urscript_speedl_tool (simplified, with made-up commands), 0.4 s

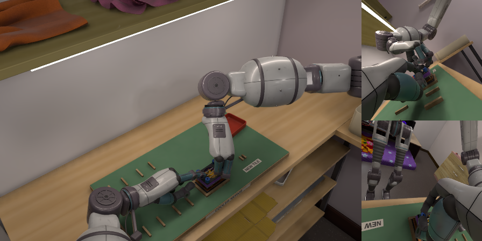R 97 735 667, 0 100 0, 0 0 -100, 0, tips 24 44 133, 27 71 136, 9 53 82. L -20 775 618, 47 79 38, -61 61 -51, 0, tips 44 -96 117, 40 -136 150, 7 -50 80. Base. Camera 799, -2 63 78, 100 3 0

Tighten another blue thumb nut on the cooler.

right: speedl(in_tool([0.003, -0.003, 0.000, -0.01, 0.00, 0.82]), a=5)
right: rq_move(255)
right: set_thumb([0.000, 0.000, 0.000])
right: set_index([0.000, 0.000, 0.000])
right: set_middle([0.000, 0.005, -0.003])
left: speedl(in_tool([0.000, 0.000, 0.000, 0.00, 0.00, 0.00]), a=5)
left: rq_move(255)
left: set_thumb([0.000, 0.000, 0.000])
left: set_index([0.000, 0.000, 0.000])
left: set_middle([0.000, 0.000, 0.000])
set_base([0.000, 0.000, 0.000])
